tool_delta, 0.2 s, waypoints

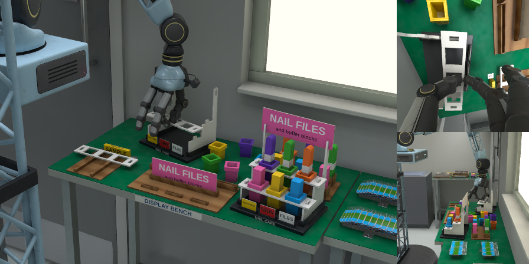R -69 724 1708, -4 100 -4, -66 -6 -75, 0, tips 0 -13 175, 30 94 177, 0 10 177, -30 95 176. Camera 1605, 1 41 91, 100 -2 0

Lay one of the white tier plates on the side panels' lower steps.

R500500504501500500500t500512494i500500500m500481491r500500500
